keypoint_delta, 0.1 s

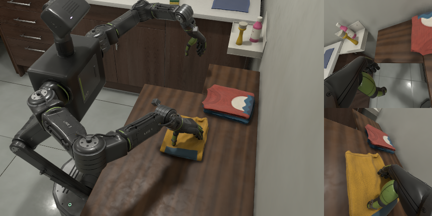R 99 908 763, 0 100 0, 87 0 50, 88, tips 15 -5 124, 21 98 125, 4 98 125, -12 99 122, -27 97 106. L 163 809 1226, -21 98 -6, -92 -21 -33, 57, tips 15 -11 125, 21 -83 126, 4 -82 125, -12 -83 121, -28 -85 110. Base. Camera 933, 0 70 72, 100 -1 0

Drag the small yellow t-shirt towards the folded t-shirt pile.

R500502500504501502496501498t500500500i500499500m500500500r500500500l500502500 L500500500496499498504501501t500500500i500500500m500500500r500501501l500500500 B500500500
